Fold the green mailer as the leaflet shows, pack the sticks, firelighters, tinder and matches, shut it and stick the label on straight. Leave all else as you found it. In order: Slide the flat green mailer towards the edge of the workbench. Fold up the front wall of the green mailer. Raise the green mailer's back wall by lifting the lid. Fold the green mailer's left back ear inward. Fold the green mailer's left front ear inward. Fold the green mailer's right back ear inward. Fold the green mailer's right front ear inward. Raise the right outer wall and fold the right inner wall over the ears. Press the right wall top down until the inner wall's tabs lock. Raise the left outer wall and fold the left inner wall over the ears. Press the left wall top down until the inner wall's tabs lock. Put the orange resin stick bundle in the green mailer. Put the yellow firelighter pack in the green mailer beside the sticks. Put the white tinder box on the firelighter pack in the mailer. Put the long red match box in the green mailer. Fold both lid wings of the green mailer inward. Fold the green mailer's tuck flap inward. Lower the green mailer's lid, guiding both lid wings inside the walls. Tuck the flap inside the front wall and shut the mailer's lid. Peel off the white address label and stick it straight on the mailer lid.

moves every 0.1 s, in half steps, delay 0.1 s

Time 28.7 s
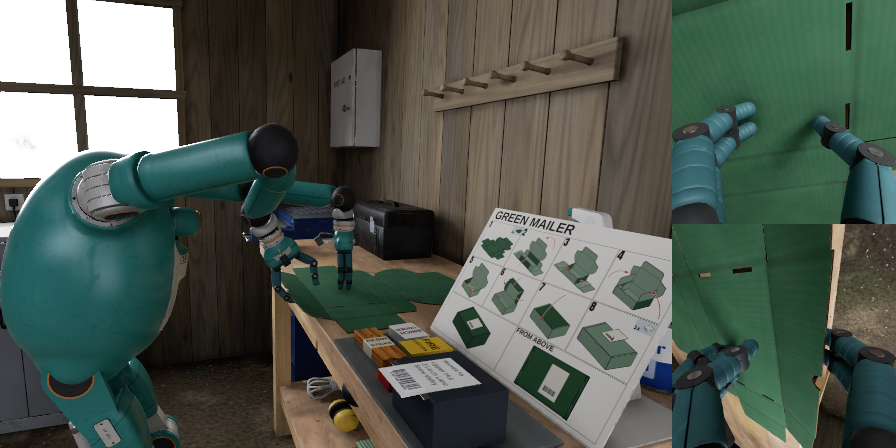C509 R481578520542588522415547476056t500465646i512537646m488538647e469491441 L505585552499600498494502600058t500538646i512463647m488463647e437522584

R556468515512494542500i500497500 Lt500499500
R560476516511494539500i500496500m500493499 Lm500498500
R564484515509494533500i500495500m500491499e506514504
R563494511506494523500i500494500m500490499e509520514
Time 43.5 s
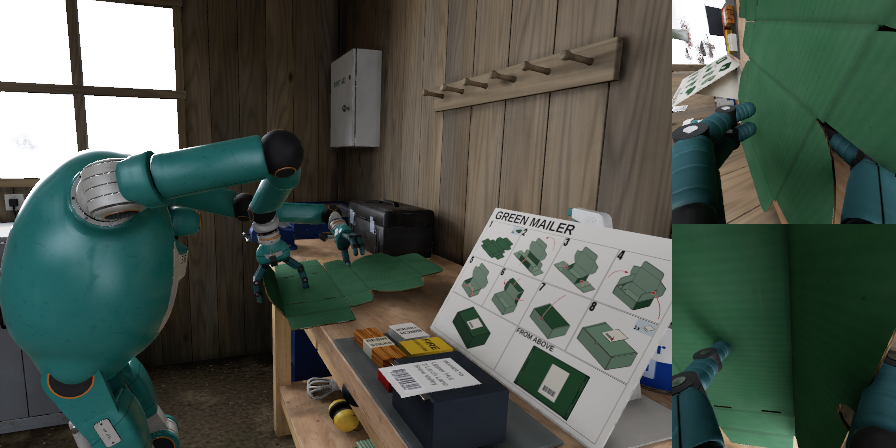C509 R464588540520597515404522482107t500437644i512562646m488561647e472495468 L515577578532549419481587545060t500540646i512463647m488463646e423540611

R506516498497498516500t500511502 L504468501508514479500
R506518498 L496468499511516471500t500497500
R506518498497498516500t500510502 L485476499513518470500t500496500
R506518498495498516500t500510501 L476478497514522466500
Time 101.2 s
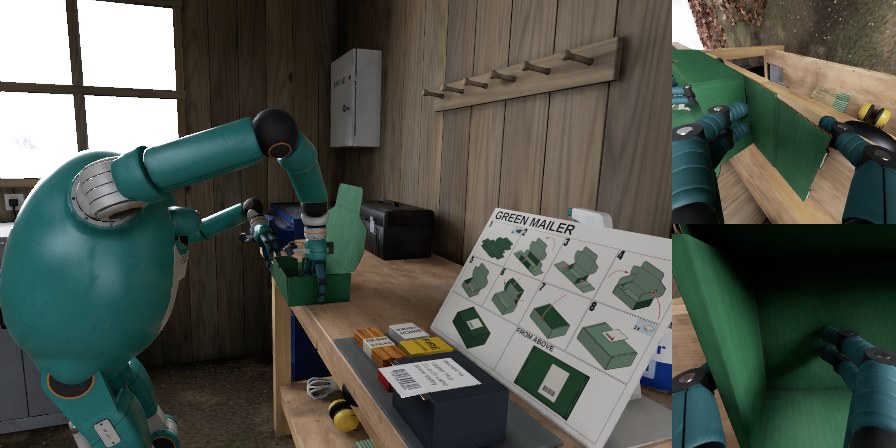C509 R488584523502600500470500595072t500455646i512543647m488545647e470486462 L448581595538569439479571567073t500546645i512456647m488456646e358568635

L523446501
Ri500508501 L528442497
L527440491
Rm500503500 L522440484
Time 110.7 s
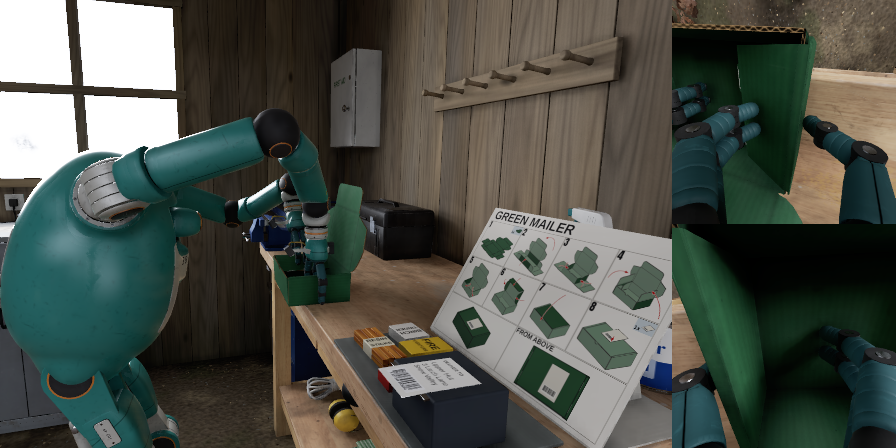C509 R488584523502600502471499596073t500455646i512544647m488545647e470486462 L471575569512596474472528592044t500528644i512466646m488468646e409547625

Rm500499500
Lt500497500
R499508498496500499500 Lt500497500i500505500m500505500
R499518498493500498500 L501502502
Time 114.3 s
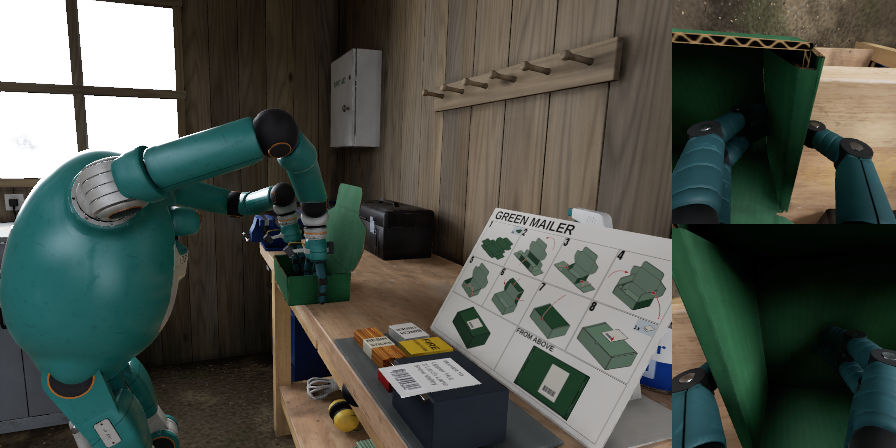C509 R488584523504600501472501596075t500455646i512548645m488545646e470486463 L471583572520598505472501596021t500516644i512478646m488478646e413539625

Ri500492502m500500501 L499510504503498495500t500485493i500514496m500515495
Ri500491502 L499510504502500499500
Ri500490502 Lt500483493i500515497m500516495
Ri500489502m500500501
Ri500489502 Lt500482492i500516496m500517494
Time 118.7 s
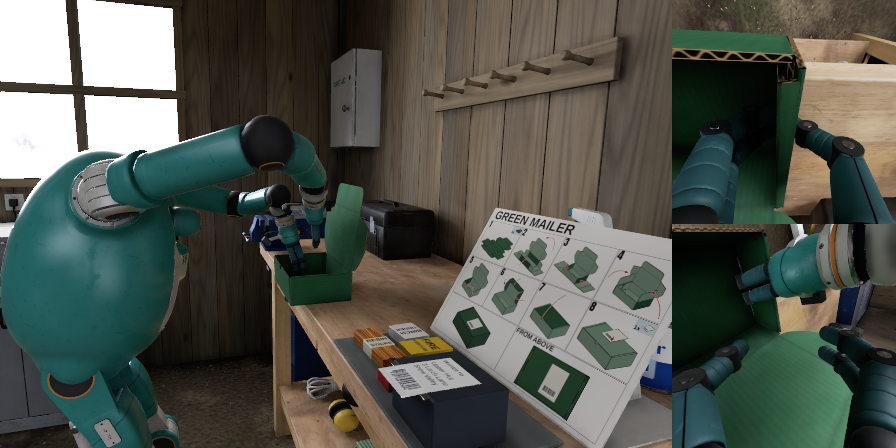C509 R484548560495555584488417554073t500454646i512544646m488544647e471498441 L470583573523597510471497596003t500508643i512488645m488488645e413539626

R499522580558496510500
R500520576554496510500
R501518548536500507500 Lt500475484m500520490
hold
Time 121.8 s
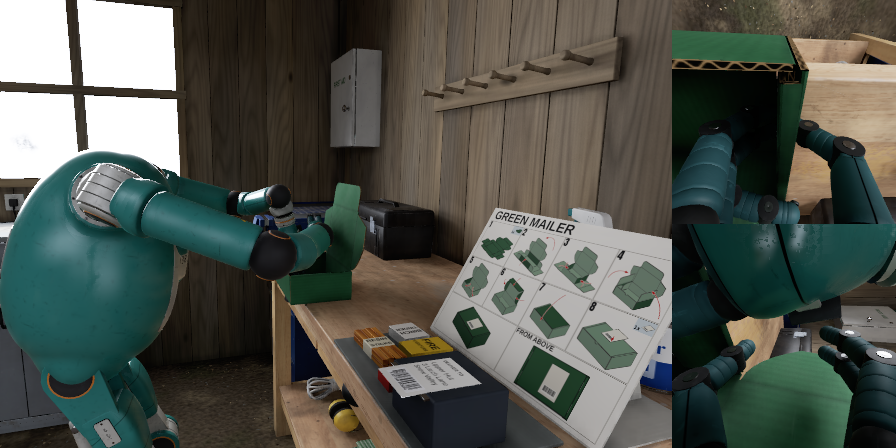C509 R484557579490518598493402518067t500460645i512544646m488544647e469543451 L470583573523597510471497596006t500509643i512486646m488487645e412539626

Rt500478499
Rt500478498
Rt500478498
Rt500478498
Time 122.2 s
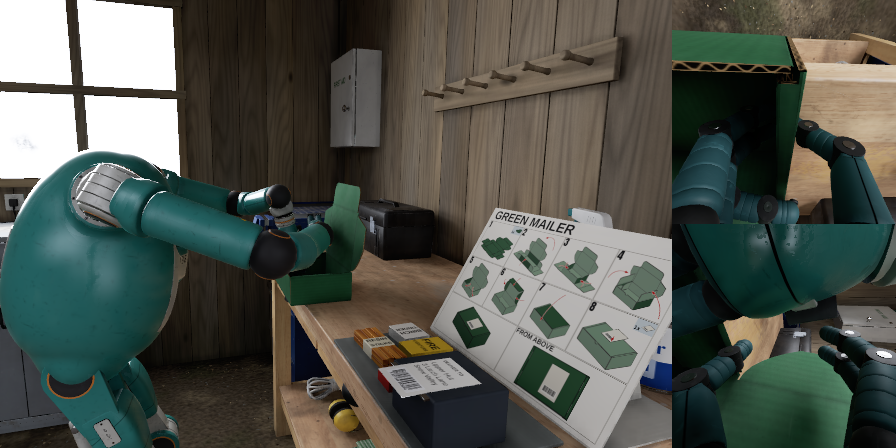C509 R484557579490518598493402518070t500457645i512544646m488544647e469542451 L470583573523597510471497596006t500509643i512486646m488486646e412539626

R500522500t500478498
Rt500477498
R500514500 Lt500486494i500509497m500512496
R500502500t500477497 L500500500t500477486i500517492m500520491
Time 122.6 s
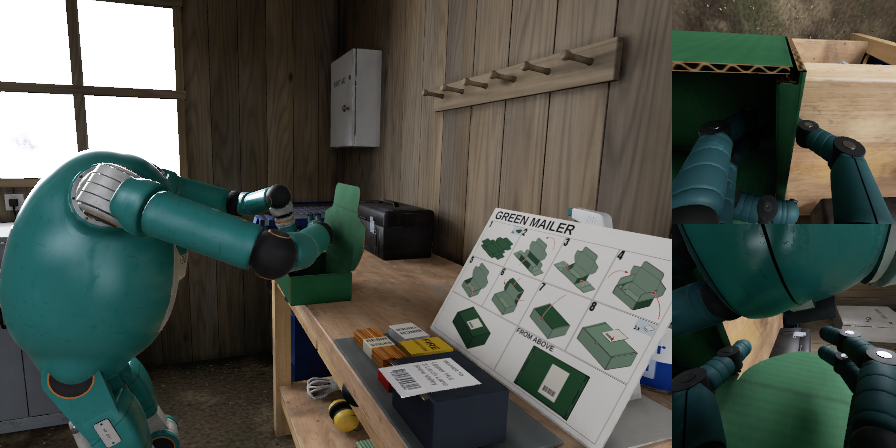C509 R484557579490518598493402518072t500455646i512544646m488544647e470542450 L470583573523597510471497596005t500508643i512486646m488487646e412539626

R503494495t500478497e504490492 Lt500475484i500520491m500522489
R507490483 Lt500475484i500521491m500523489
R511492465t500486498
R515496449t500490498
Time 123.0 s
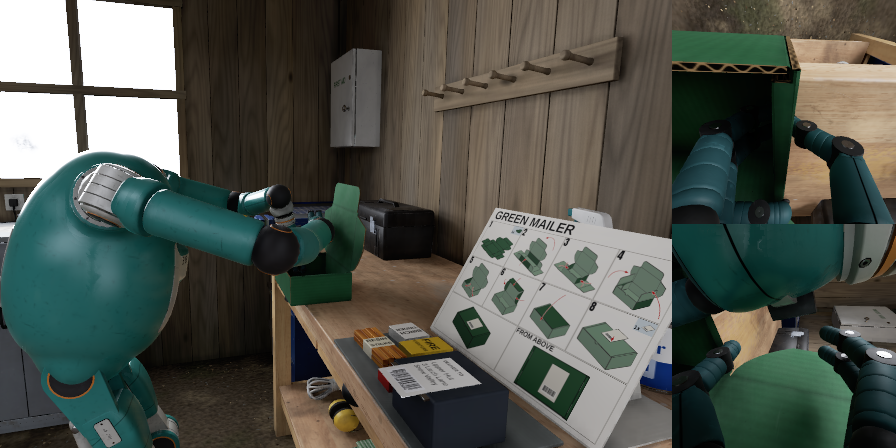C509 R484554577490518598493402517083t500444645i512544646m488544647e470540449 L470583573522597510472497596003t500507642i512487646m488487645e413539626

R518496433t500496499 L509500501
R524488418t500511501e482500434 L523500507
R525492403496490493500t500516502e481490430 L535502510
R519496391487478481500t500515502 L542502512
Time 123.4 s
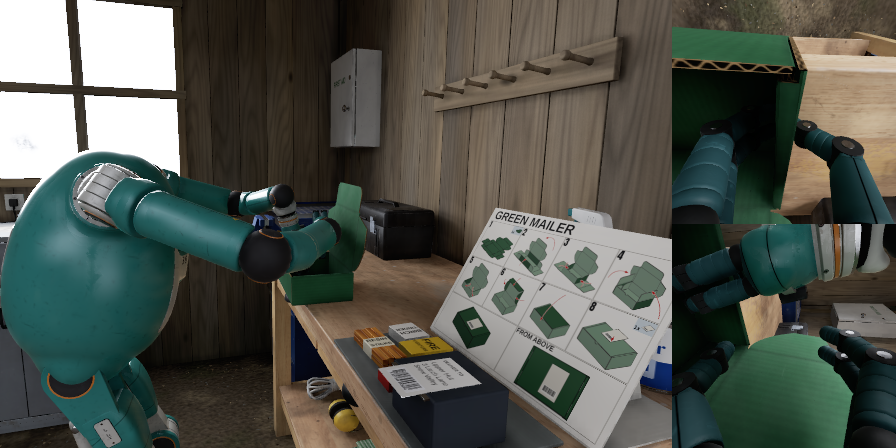C509 R489552558487520597490402519082t500446645i512544646m488544647e467539433 L475583575522597510472497596003t500507643i512487646m488487645e414538625

R513502386482468472500t500509501 L540502514
R507502386479460469500e490464457 L535502511502498499500
R504504385476458466500e494454464 L523504507
R504502385475458464500e494452470 L511502503
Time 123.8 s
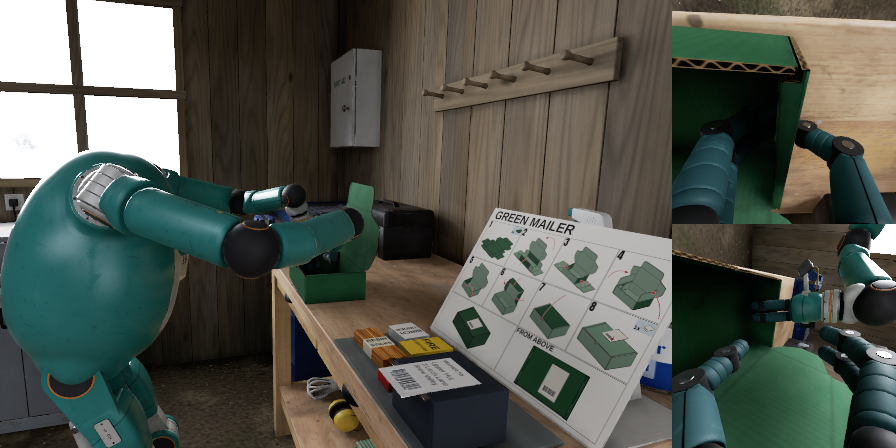C509 R491552532470540587462412527073t500454646i512544646m488544647e464531422 L482583577523597510471497596003t500507643i512487646m488487645e416537623

R504504385476458466500e494456477 L503502501
R505502387476456466500e493456479
R503506387475456464500e493458479
R503506387475456462500e490458476
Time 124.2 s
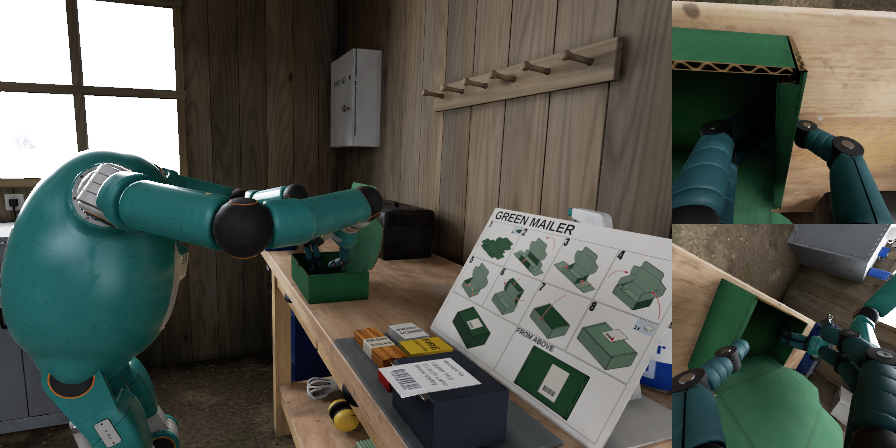C509 R491553506459563566432431524073t500454646i512544646m488544647e462522416 L482583577523597510471497596003t500507643i512487646m488487645e416537622

R502508386472456461500e485460473
R500512386472456459500e480462471
R501512388474454458500e474464466
R501514388474454458500e468466462
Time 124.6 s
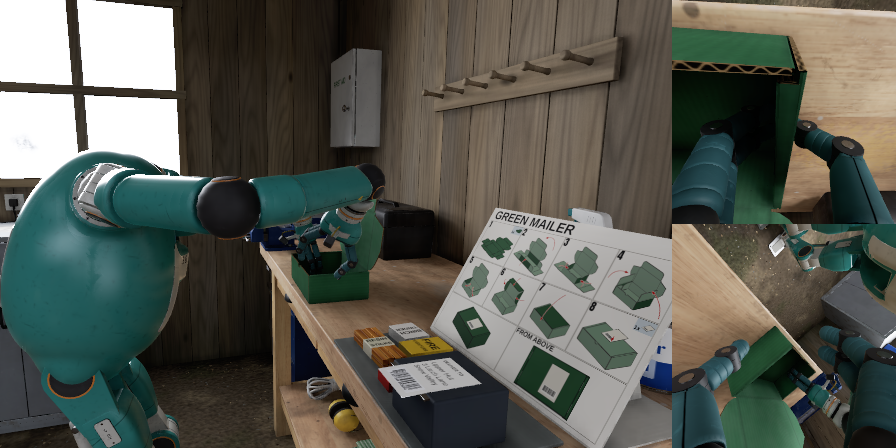C509 R492556480465586538409460508073t500454646i512544646m488544647e457513409 L482583577523597510471497596003t500507643i512487646m488487645e416537623

R499516389472454459500e458466455
R498516387474456458500
R498516387474456458500
R497516389474454458500
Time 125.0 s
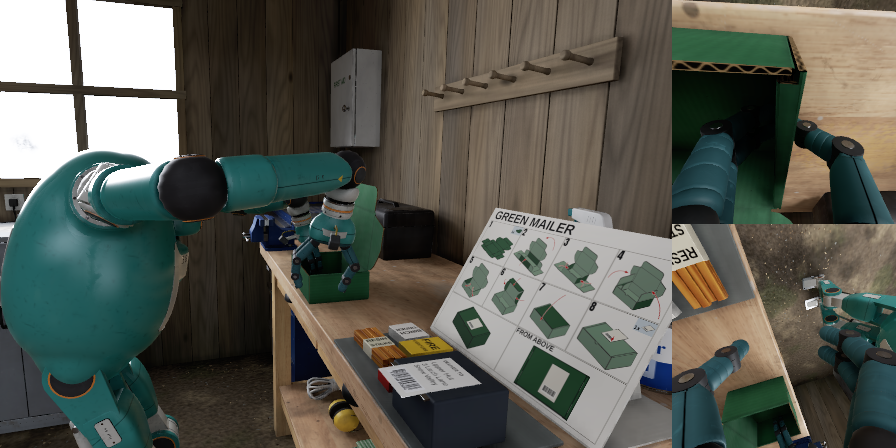C509 R492559455488599510402490480073t500454646i512544646m488544647e446506397 L482583577523597510471497596003t500507643i512487646m488487645e416537622

R496510419479466469500
R497504465
R501502496497498499500
R503502501 Lt500476486i500521490
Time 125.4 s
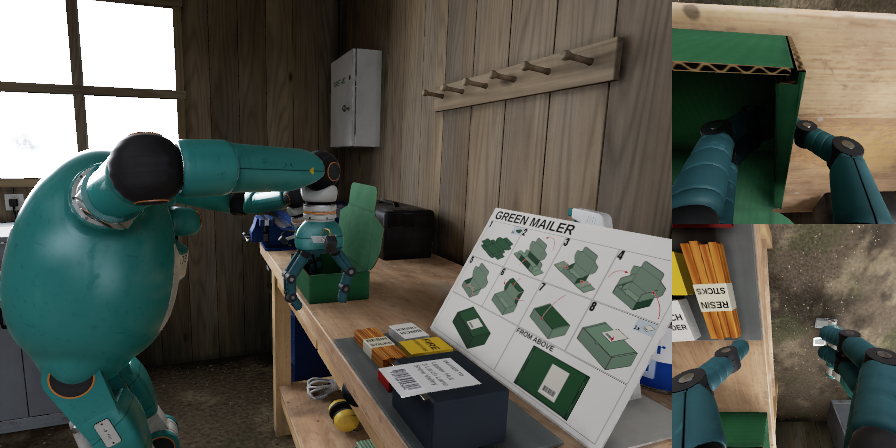C509 R492560443501600500406501466073t500454646i512544646m488544647e438501392 L482583577523597510471497596003t500507643i512487646m488487645e416537622

R501500502500500500500
R500500500
R500500500
L497500499
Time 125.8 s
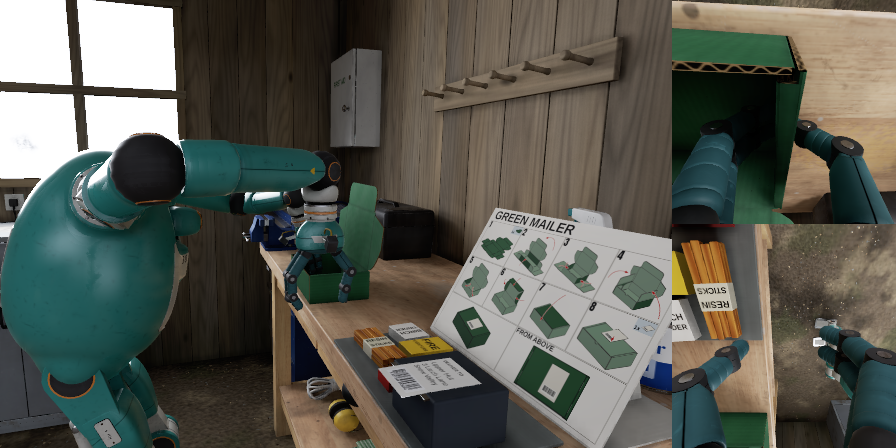C509 R492560444501600500406501466073t500454646i512544646m488544647e438501392 L482583577523597510471497596003t500507643i512487646m488487645e416537622

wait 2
Rt500498500i500499500 Lt500477486i500520491
Rt500499500m500499500 Lt500488494i500510496m500511496
Rt500508500i500492500m500493500 Lt500501500i500500501m500500501
Rt500503500i500498500m500498500 Lt500502500i500498500m500498500
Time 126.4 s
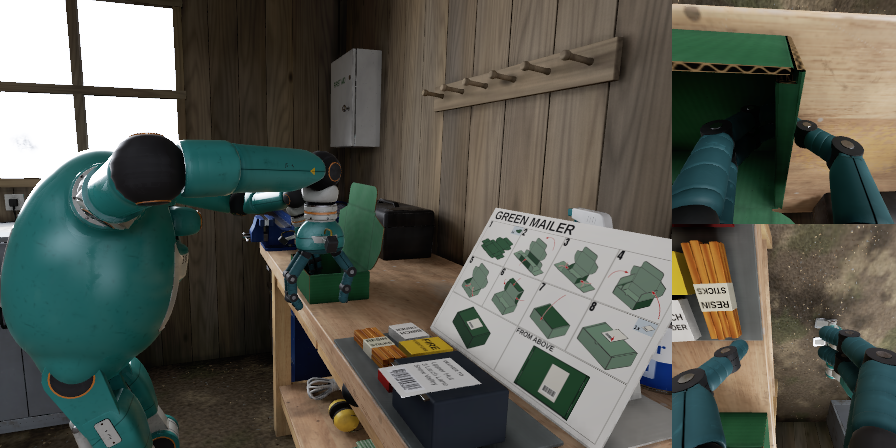C509 R492561444501600500406501466071t500455646i512542646m488543647e438501392 L482583577523597510471497596005t500508643i512486646m488486646e416537622

Rt500509500i500493500m500493500 Lt500502500i500497500m500497500
Rt500499500i500502500m500501500 Lt500503499i500497499m500497499
Rm500502500 Lt500511501i500491500m500491500
Lt500517501i500488500m500487500
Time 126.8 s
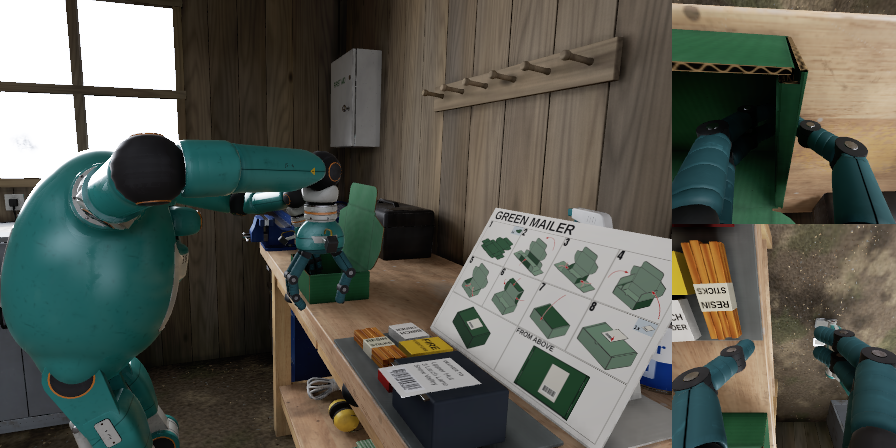C509 R492561444501600500406501466064t500459646i512540647m488540647e438501392 L482583577522597511471496596014t500513643i512482646m488482646e416537622

Lt500515502i500490501m500490501
hold
Lt500504501i500498500
hold
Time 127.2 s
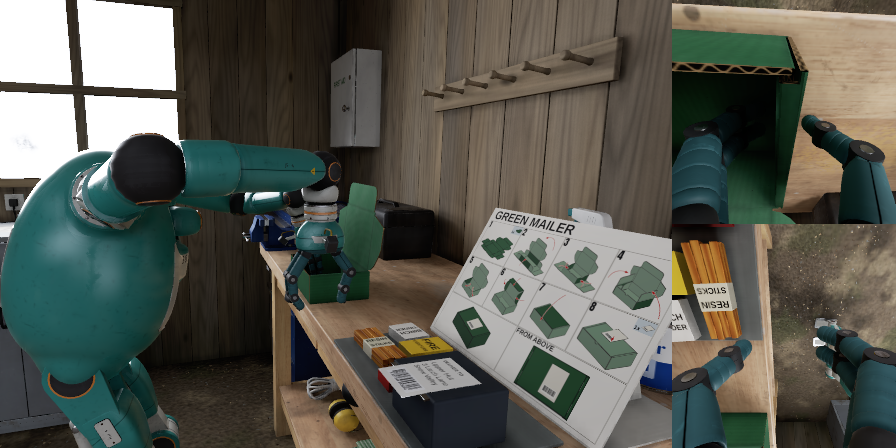C509 R492561444501600500406501466067t500457646i512541646m488542647e438501392 L482583577523597511471496596038t500528645i512473647m488473647e416537622

hold
L500474500
L500436500
L500416500
L500416500e513450502
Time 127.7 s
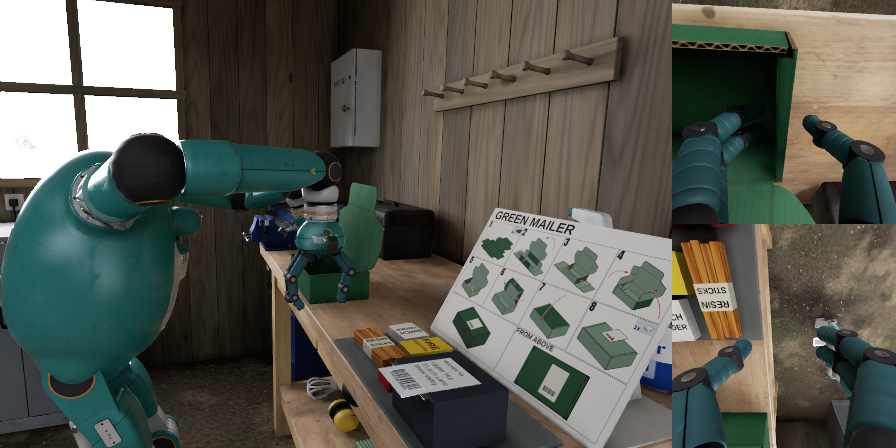C509 R492560444501600500406501466067t500457646i512541646m488542647e438501392 L482572577523597510471496596039t500528645i512472647m488473647e418531623

L492426509497500499500e499440517
L480438521495502497500e481450532
L460456538491504497500
L445478556488506496500
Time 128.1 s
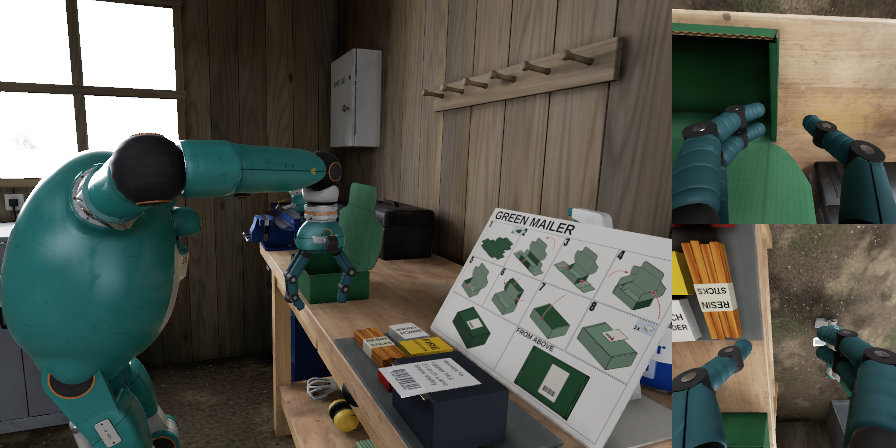C509 R493560444501600500406501466067t500457646i512541646m488542647e438501392 L479559580524597508472499596039t500528645i512472647m488473647e417522626

L432490569485506494500
L426492575485506492500
L423490578485508492500
L423490578483508493500
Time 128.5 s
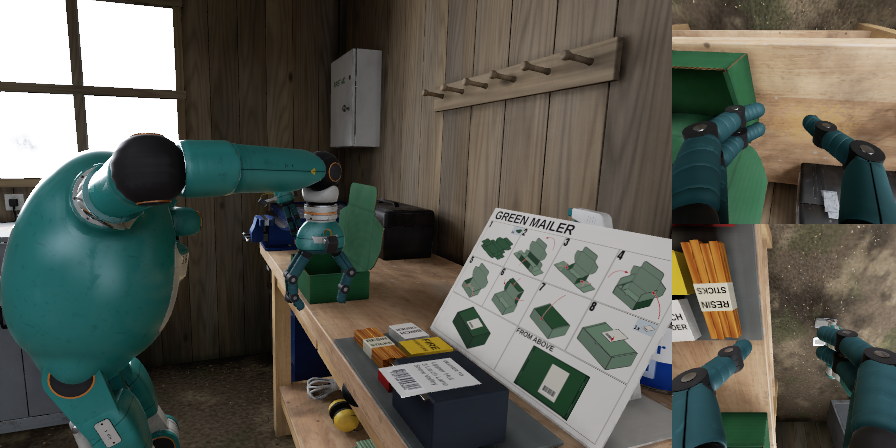C509 R492561444501600500406501466067t500457646i512541646m488542647e438501392 L462555597531595494478513597039t500528645i512472647m488473647e389522646

L423492578483508493500
L423492578485508492500
L421492574492506494500
L419494569503506501500
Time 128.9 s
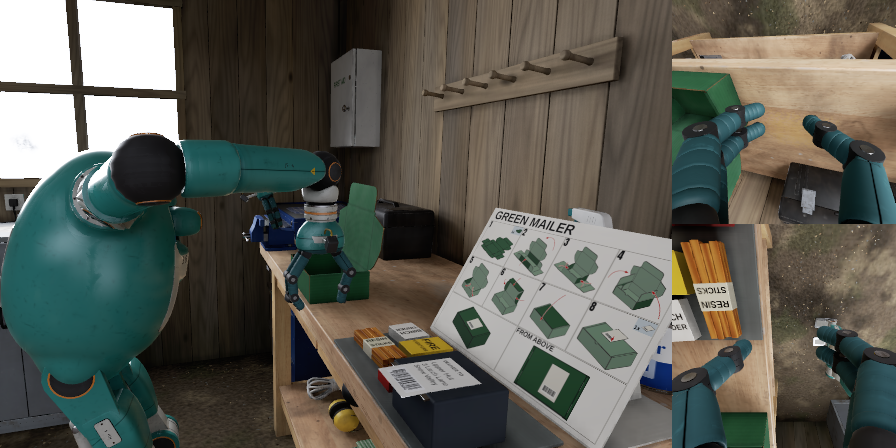C509 R492561444501600500406501466067t500457646i512541646m488542647e438501392 L444553614536592483484524596039t500528645i512472647m488472647e356511652

L417496561515508508500
L413498556530508513500e422344443
L410500553540506518500
L408500553542506520500
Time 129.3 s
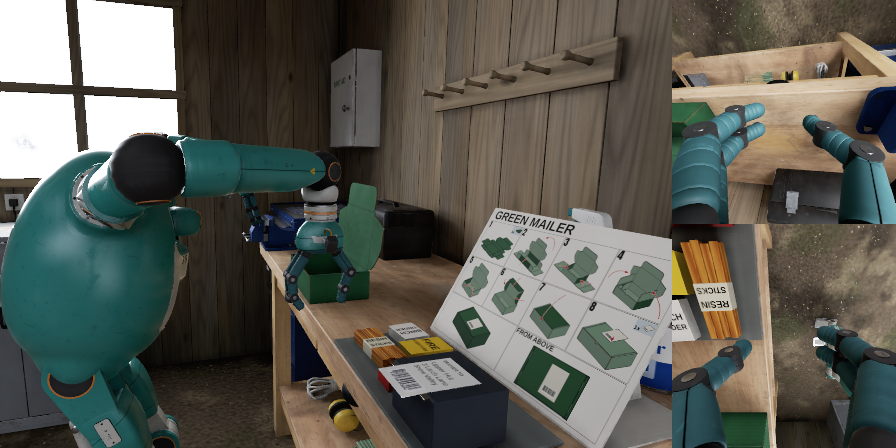C509 R492561444501600500406501466067t500457646i512541646m488542647e438501392 L428553625529596496488508599039t500528645i512472647m488472647e341488646

L428502543533506517500
L465500522517502507500
hold
hold
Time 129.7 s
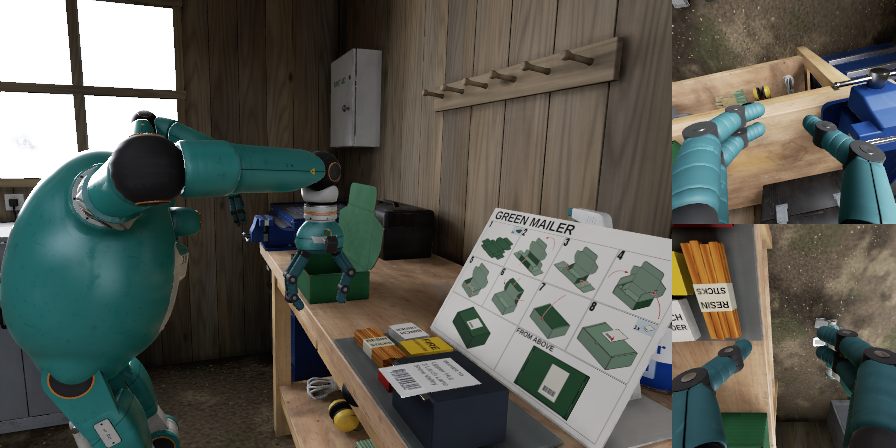C509 R492561444501600500406501466067t500457646i512541646m488542647e438501392 L415553632521597514491487599039t500528645i512472647m488472647e334471634

hold
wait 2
R500498500
hold
hold
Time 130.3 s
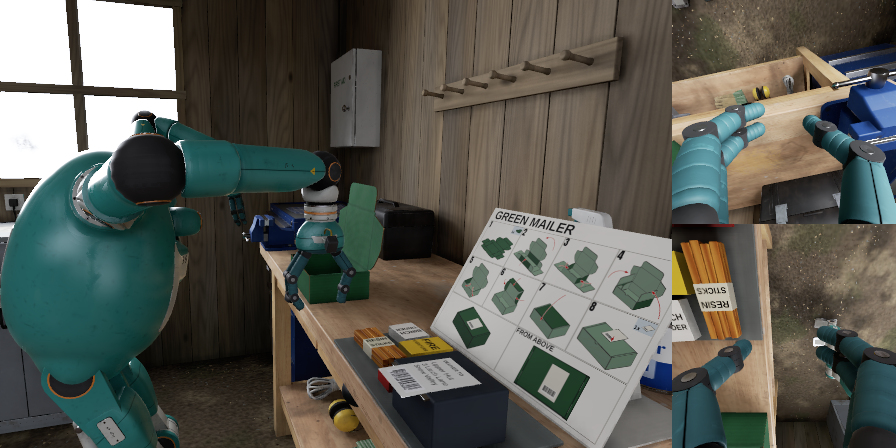C509 R492560444501600500406501466067t500457646i512541646m488542647e438501392 L416553632520597514491487599039t500528645i512472647m488472647e334471634

hold
B504499500
B516496499
R504502499 B532493498
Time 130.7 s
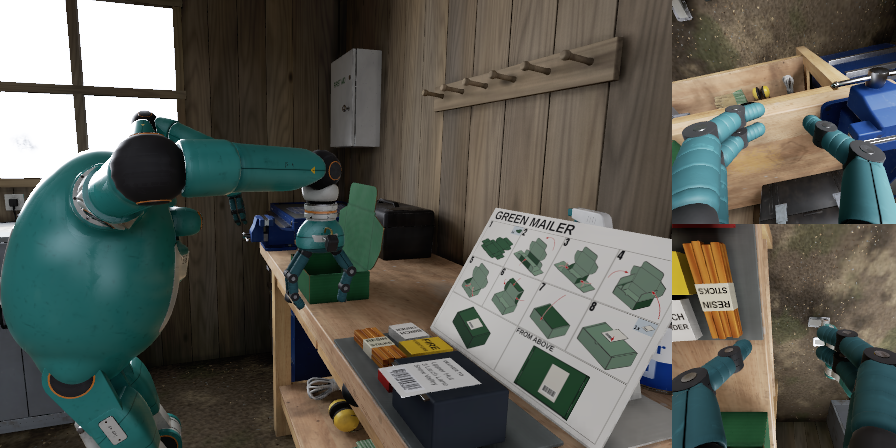C509 R493560444501600500406501466067t500457646i512541646m488542647e439501392 L416553632521597514491487599039t500528645i512472647m488472647e334471634

B544490497
B549489497
B545490497
B535492497
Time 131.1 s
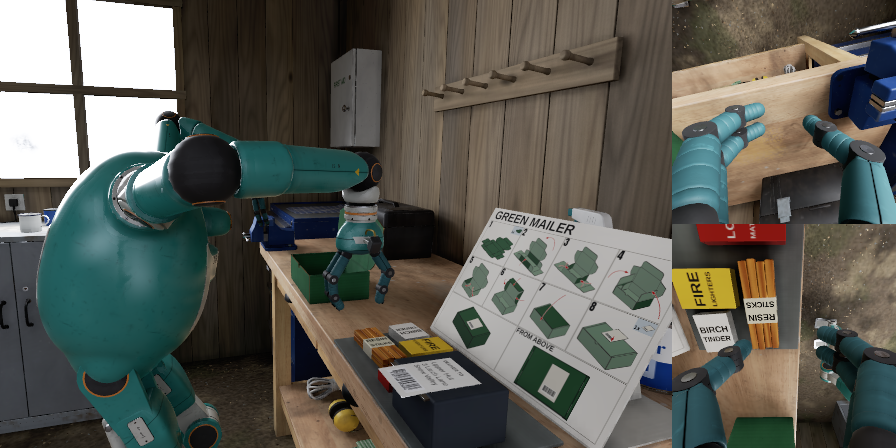C509 R516561444500600500406500467067t500457646i512541646m488542647e460501394 L441553634520597514492487599039t500528645i512472647m488472647e358471637

B519495498
hold
hold
hold
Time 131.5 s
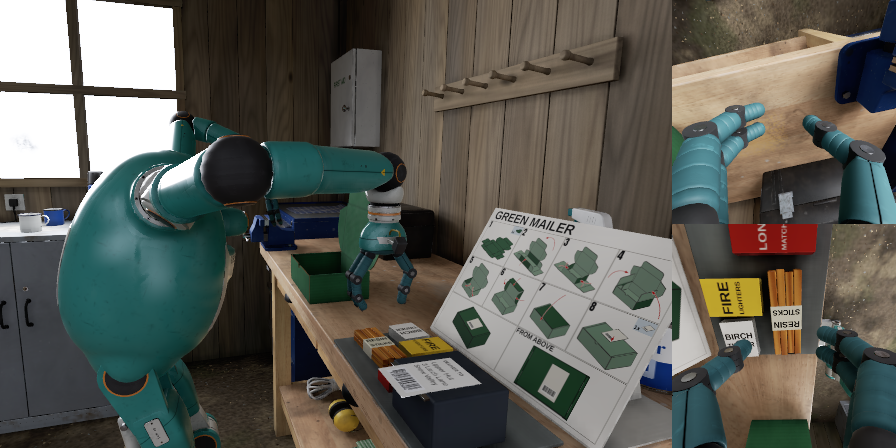C509 R520561444500600500405500467067t500457646i512541646m488542647e465501394 L446553634520597514493487599039t500528645i512472647m488472647e364471637

hold
hold
hold
hold
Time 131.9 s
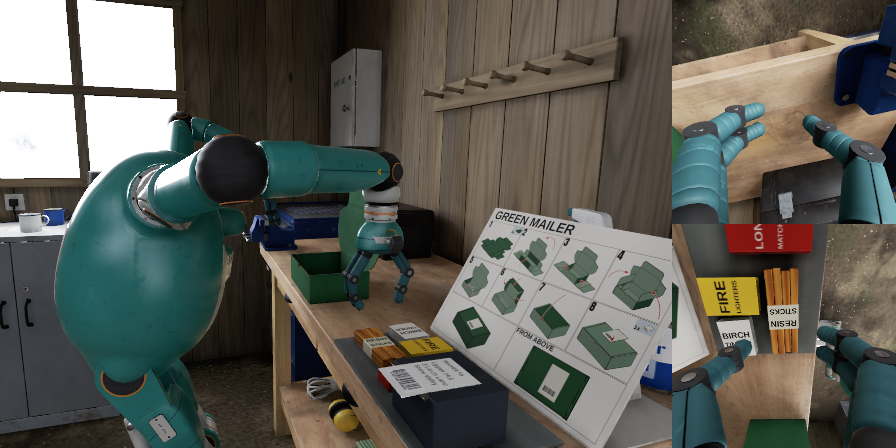C509 R520561444501600500405500467067t500457646i512541646m488542647e464501394 L445553634520597514493487599039t500528645i512472647m488472647e364471637

hold
hold
hold
R500532500
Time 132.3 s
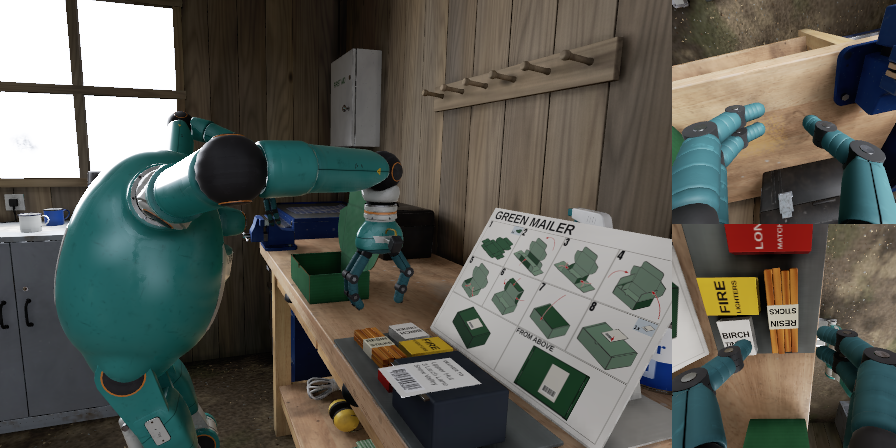C509 R520560444501600500405501467067t500457646i512541646m488542647e464501394 L445553634521597514493487599039t500528645i512472647m488472647e364471637

R500562500
R500576500
R502572499
R502562499
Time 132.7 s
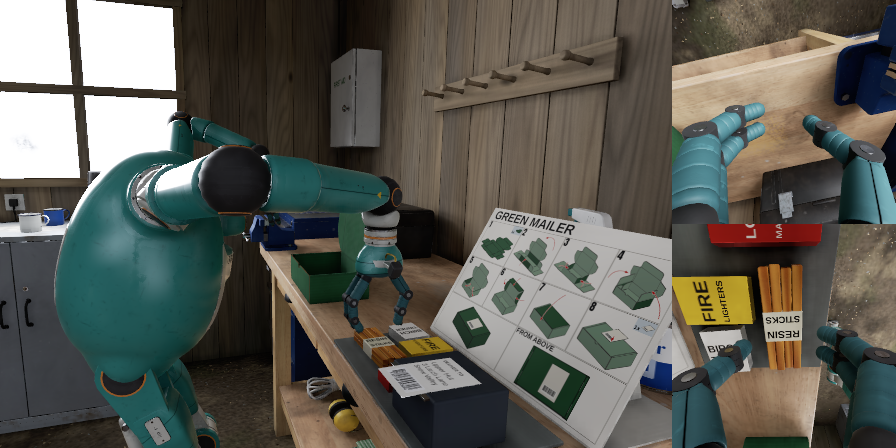C509 R520573444501600500406500467067t500457646i512541646m488542647e465504394 L445553634521597514493487599039t500528645i512472647m488472647e364471637

R500550500
R498528501
hold
hold
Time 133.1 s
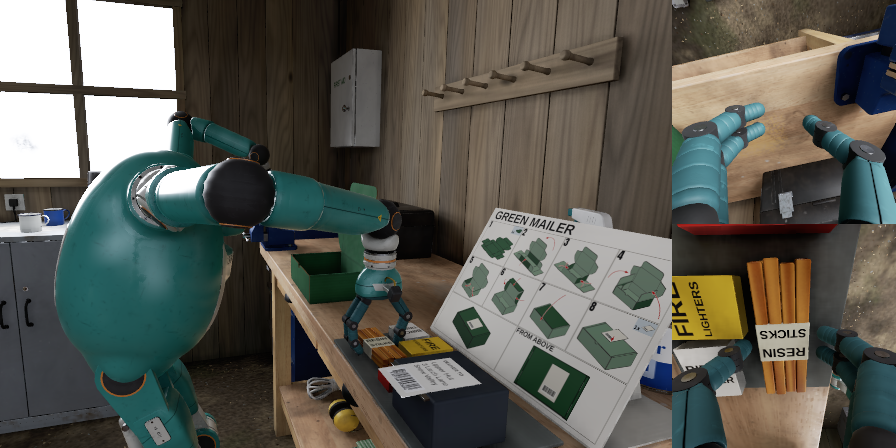C509 R520582444501600500406501467067t500457646i512541646m488542647e467508394 L445553634521597514493487599039t500528645i512472647m488472647e364471637

hold
Rt500505500i500495500m500495500
hold
Rt500505500i500495500m500495500
Rt500505500i500495500m500495500
Rt500505500i500495500m500495500
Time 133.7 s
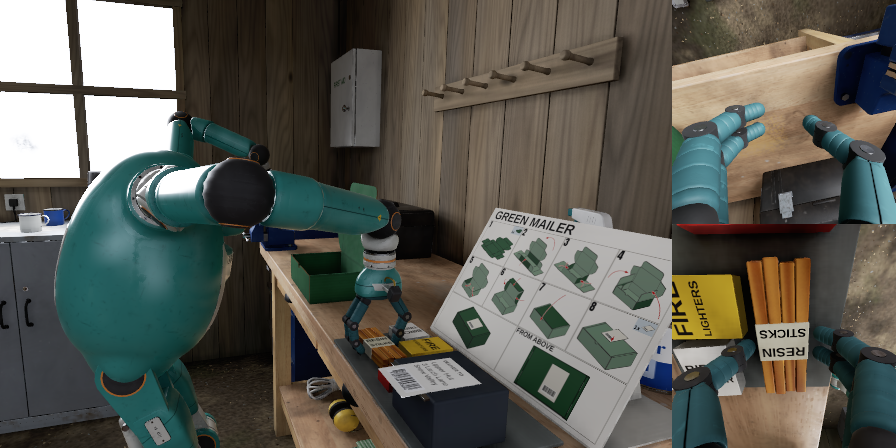C509 R520582444501600500406501467058t500462646i512537647m488537647e467508394 L445553634521597514493487599039t500528645i512472647m488472647e364471637

Rt500505500i500495500m500495500
Rt500505500i500495500m500495500
Rt500505500i500495500m500495500
Rt500506500i500495500m500495500
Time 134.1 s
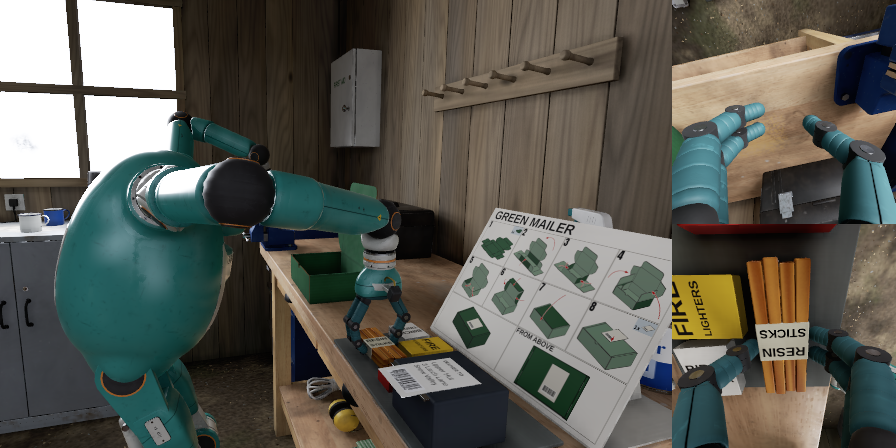C509 R520582444501600500406501467048t500467646i512532647m488533647e467508394 L445553634521597514493487599039t500528645i512472647m488472647e364471637

Rt500501500i500499500m500499500
Rt500504498i500497499m500497499
Rt500508498i500495499m500495499
Rt500510497i500493498m500493498
hold
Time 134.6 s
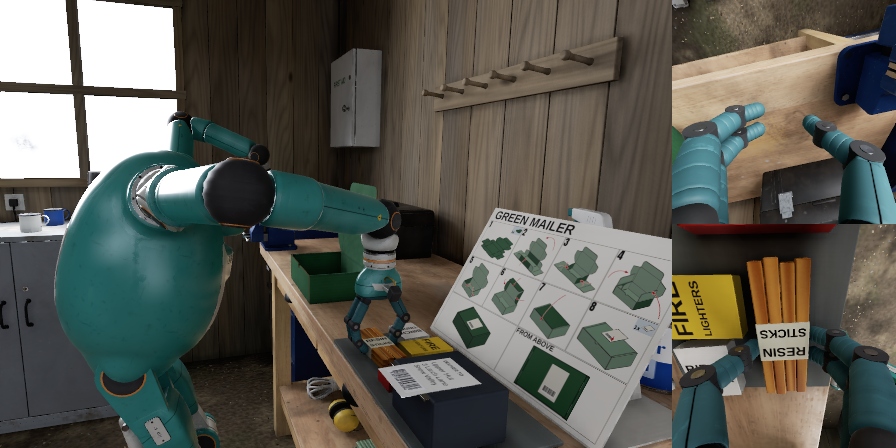C509 R520582444501600500406501467044t500470645i512530646m488530647e467508394 L445553634521597514493487599039t500528645i512472647m488472647e364471637

Ri500493499m500493499
Rt500509498
Rm500493499
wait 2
R500482500
R500460500500502500500
R500434500
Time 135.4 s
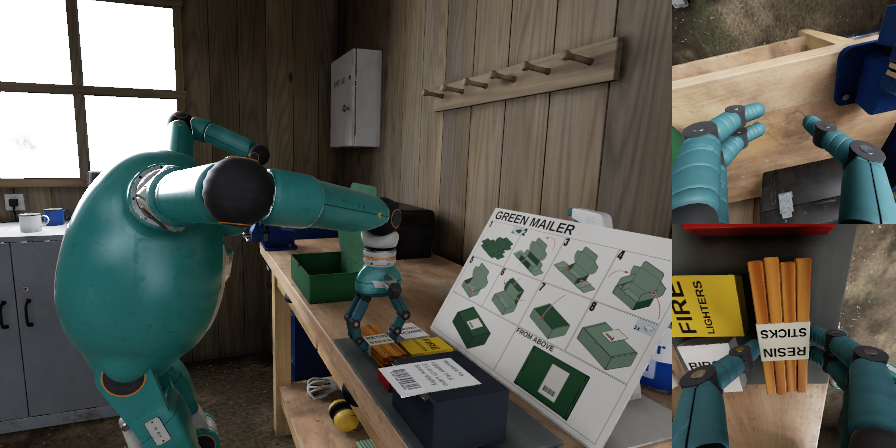C509 R520578444501600500405501468044t500470645i512530647m488530647e466507394 L445553634521597514493487599039t500528645i512472647m488472647e364471637

R501418502
R497418518497500499500
R493428536
R485448564496504499500
